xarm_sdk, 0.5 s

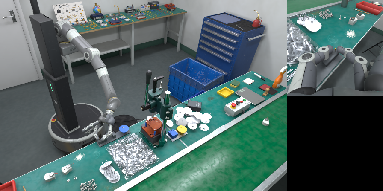R -188 -792 794, -79 -44 -43, -51 86 4, 9, tips 0 -17 176, 30 124 157, 0 15 178, -30 122 160. Base. Camera -678 -1672 1937, 56 55 -62, 71 -70 3
arm.set_servo_cartesian([-187.7, -791.9, 794.3, 175.0, -64.2, -145.1])
arm.set_gripper_position(51)
arm.move_thumb(0.0, -17.3, 175.7)
arm.move_index(30.3, 124.3, 157.1)
arm.move_middle(0.0, 15.2, 178.0)
arm.move_ring(-30.3, 121.9, 159.6)
base.move(0.0, 0.0, 0.0)

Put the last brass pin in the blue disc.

arm.set_servo_cartesian([-187.6, -791.9, 794.3, 175.1, -64.3, -145.1])
arm.set_gripper_position(0)
arm.move_thumb(0.0, -11.9, 176.1)
arm.move_index(30.3, 124.3, 157.2)
arm.move_middle(0.0, 7.6, 178.3)
arm.move_ring(-30.3, 125.4, 156.2)
base.move(0.1, 0.0, 0.0)
